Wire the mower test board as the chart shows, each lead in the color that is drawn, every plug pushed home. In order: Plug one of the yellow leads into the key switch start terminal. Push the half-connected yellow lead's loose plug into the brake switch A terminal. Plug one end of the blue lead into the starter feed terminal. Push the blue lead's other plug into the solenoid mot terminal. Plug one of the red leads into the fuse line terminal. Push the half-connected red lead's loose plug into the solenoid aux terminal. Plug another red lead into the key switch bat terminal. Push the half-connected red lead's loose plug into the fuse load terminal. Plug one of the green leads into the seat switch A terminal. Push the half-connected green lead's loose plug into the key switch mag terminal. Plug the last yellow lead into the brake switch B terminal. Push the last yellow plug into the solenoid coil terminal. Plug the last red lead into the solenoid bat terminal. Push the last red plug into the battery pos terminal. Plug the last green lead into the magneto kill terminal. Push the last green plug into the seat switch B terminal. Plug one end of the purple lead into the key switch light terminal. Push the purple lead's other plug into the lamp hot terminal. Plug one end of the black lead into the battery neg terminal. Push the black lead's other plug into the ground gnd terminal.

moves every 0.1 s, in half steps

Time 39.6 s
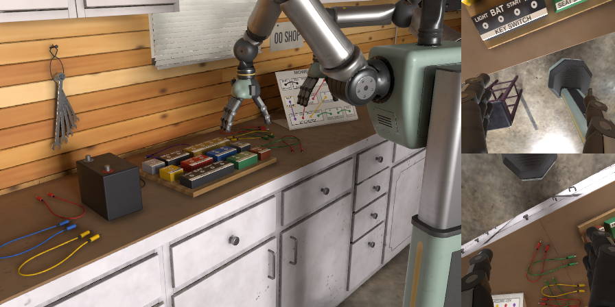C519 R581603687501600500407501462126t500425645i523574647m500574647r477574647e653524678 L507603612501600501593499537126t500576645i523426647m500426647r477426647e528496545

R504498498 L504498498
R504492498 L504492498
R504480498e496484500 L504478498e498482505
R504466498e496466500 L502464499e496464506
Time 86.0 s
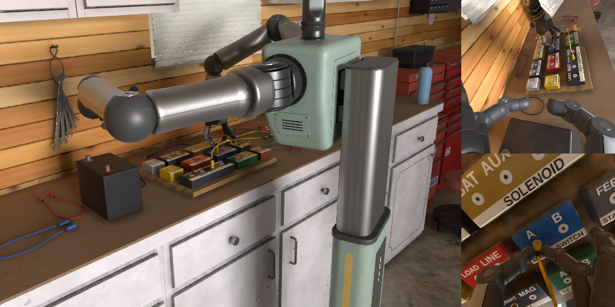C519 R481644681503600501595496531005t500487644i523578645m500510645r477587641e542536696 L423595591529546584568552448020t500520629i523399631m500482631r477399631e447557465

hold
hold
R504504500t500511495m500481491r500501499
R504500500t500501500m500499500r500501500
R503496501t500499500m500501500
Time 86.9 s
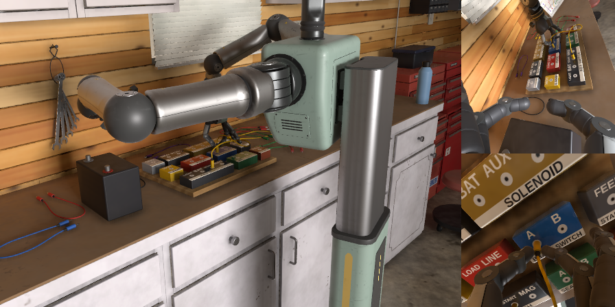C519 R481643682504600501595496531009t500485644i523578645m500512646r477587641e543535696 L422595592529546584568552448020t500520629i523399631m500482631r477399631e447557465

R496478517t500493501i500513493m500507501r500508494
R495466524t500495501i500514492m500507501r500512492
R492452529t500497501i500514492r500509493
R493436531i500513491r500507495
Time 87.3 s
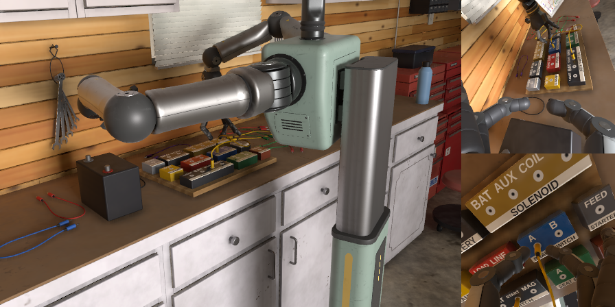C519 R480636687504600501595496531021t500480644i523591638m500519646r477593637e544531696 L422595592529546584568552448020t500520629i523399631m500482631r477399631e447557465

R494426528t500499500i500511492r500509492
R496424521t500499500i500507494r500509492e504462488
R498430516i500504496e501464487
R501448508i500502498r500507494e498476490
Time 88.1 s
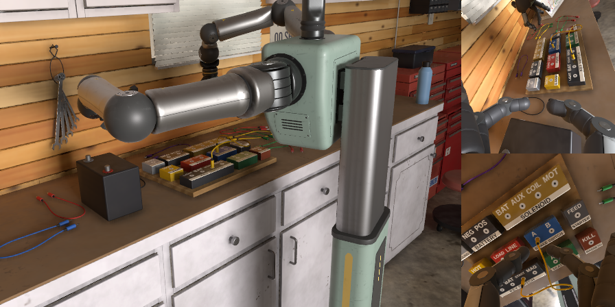C519 R478615693504600501595496531023t500479645i523599632m500520647r477602630e547521693 L423595592529546584568552448020t500520629i523399631m500482631r477399631e447557465

Ri500504496
hold
hold
R504500498
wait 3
L504500494501504508500
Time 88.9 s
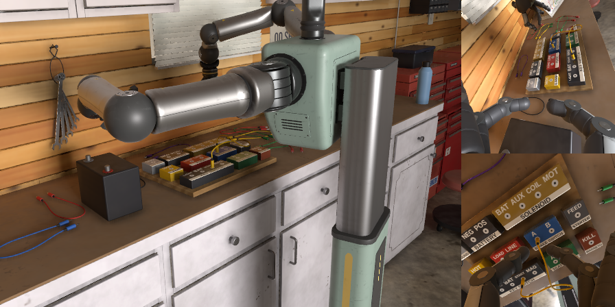C519 R478615692504600501595496531023t500479645i523599632m500520647r477602629e547521693 L423595592529546584568552448020t500520629i523399631m500482631r477399631e447557465

L507504484503512518500
L508510473504522531500
L507516465506530545500
L504522457510538556500
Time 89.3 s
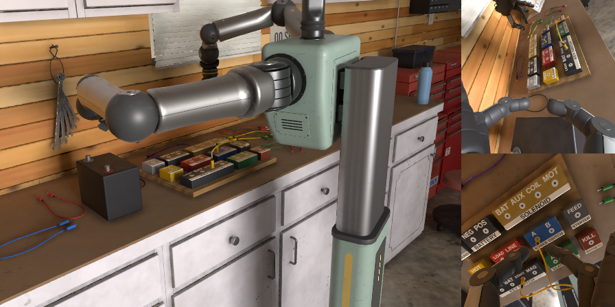C519 R478615692504600501595496531023t500479645i523599632m500520647r477602629e547521693 L423598586530550581545567441020t500520629i523399631m500482631r477399631e448556463

L501526454510544563500
L496530454511548565500
L492532458511550565500
L485536459511552565500
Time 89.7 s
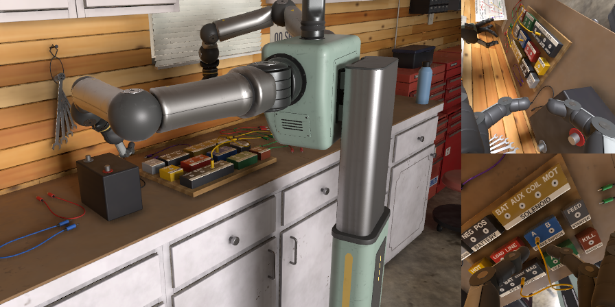C519 R478615692504600501595496531023t500479645i523599632m500520647r477602629e547521693 L422605576531558575488581443020t500520629i523399631m500482631r477399631e450555461

L480538463508554562500
L475540465508556562500e480486521
L472542468506558562500
L466544471503558559500
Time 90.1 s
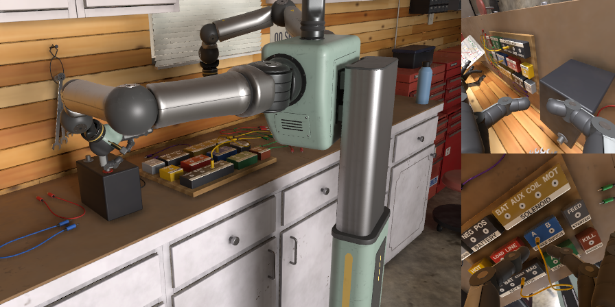C519 R478616692504600501595496531023t500479645i523599632m500520647r477602629e547521693 L416614568531568566433565465020t500520629i523399631m500482631r477399631e447553464

L463546474501560556500
L458548476498562553500
L453548480493564552500
L450548484490566549500e461472570
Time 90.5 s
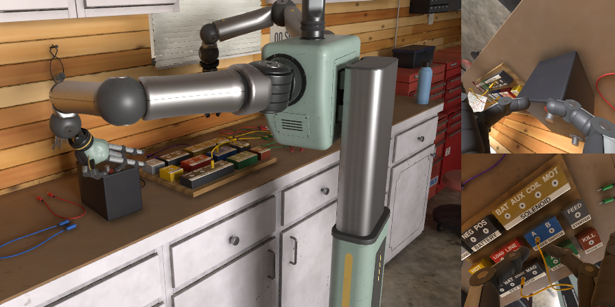C519 R478615692504600501595496531023t500479645i523599632m500520647r477602629e547521693 L406626562529581551405531504020t500520629i523399631m500482631r477399631e441550474

L449550486485566547500
L446550490481566542500
L444552490476568538500
L441554494472570533500
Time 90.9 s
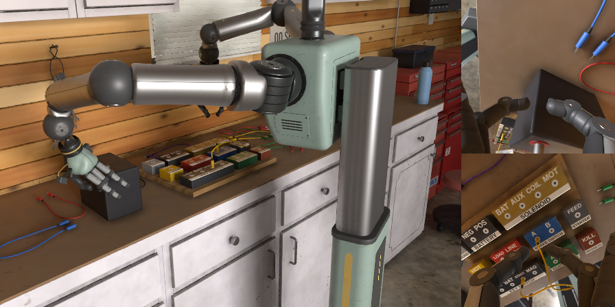C519 R478615692504600501595496531023t500479645i523599632m500520647r477602629e547521693 L393638559521594526414506550020t500520629i523399631m500482631r477399631e433545493

L438554497469570530500
L441550498469562524500
L450544499473552518500
L464532502479538513500e498530590
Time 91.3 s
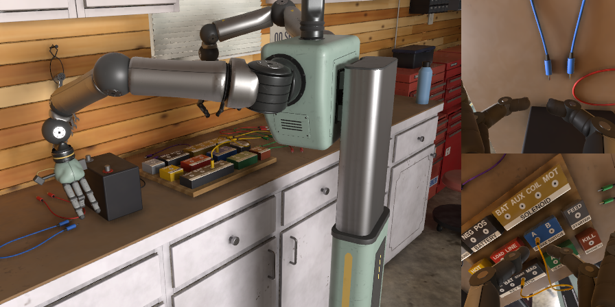C519 R478616693504600501595496531023t500479645i523599632m500520647r477602629e547521693 L380649557510599498444508583020t500520629i523399631m500482631r477399631e430546519

L478522500487524510500e503530559
L491510499493512505500e502518536
Le502512521
hold
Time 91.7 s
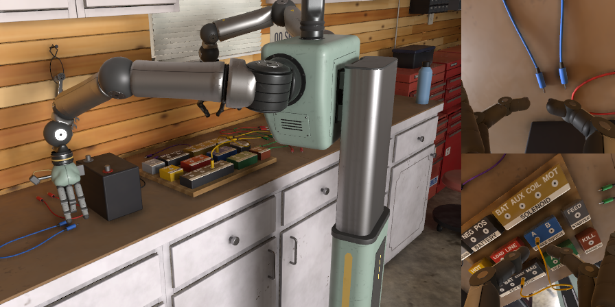C519 R478615693504600501595496531023t500479645i523599632m500520647r477602629e547521693 L376651557506599490454511588020t500520629i523399631m500482631r477399631e430549525

hold
hold
hold
L505500496
L505502496
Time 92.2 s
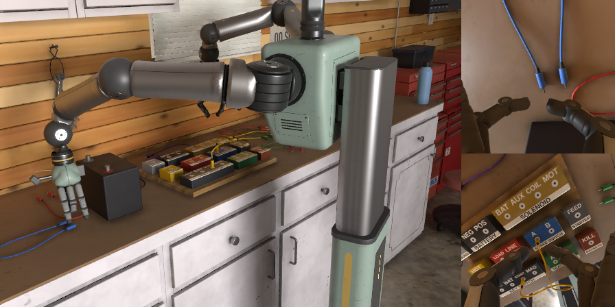C519 R478616693504600501595496531023t500479645i523599632m500520647r477602629e547521693 L376652557506599490454511588020t500520629i523399631m500482631r477399631e430549525

L503500497
hold
hold
L504498498
L504502498
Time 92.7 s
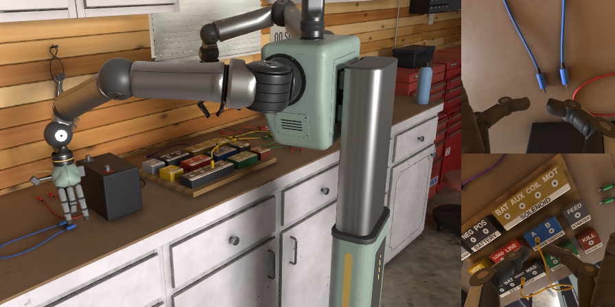C519 R478616693504600501595496531023t500479645i523599632m500520647r477602629e547521693 L376652557506599490454511588020t500520629i523399631m500482631r477399631e430549525

L502508499
L501520497
L501532497
L500538500500498500500e504540524
